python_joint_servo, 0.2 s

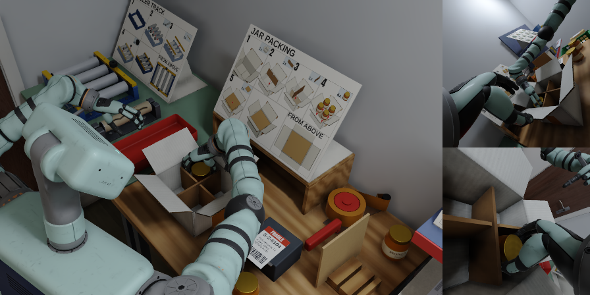R joints 84 8 -53 40 123 -85 -57, 559 107 89, 16 10 -98, -45 89 1, 59, tips 13 3 104, 18 75 106, 3 75 106. L joints 22 70 4 109 140 -71 -24, 456 271 243, 21 -46 -86, -36 78 -50, 56, tips 13 -5 104, 18 -73 105, 4 -74 105. Torso joints 240. Base. Camera -212 -504 1084, 60 42 -68, 57 -82 0
right.servo_j([1.461, 0.138, -0.930, 0.690, 2.144, -1.484, -1.003])
right.gripper.move(0.059)
right.move_thumb(0.013, 0.003, 0.104)
right.move_index(0.018, 0.075, 0.106)
right.move_middle(0.003, 0.075, 0.106)
left.servo_j([0.378, 1.215, 0.078, 1.909, 2.438, -1.243, -0.412])
left.gripper.move(0.056)
left.move_thumb(0.013, -0.005, 0.104)
left.move_index(0.018, -0.073, 0.105)
left.move_middle(0.004, -0.074, 0.105)
torso.move(0.240)
base.move(0.000, 0.000, 0.000)

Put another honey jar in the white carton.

right.servo_j([1.481, 0.174, -0.921, 0.758, 2.160, -1.515, -0.934])
right.gripper.move(0.070)
right.move_thumb(0.013, -0.003, 0.104)
right.move_index(0.018, 0.081, 0.105)
right.move_middle(0.003, 0.081, 0.106)
left.servo_j([0.377, 1.216, 0.078, 1.910, 2.438, -1.243, -0.411])
left.move_middle(0.003, -0.074, 0.105)
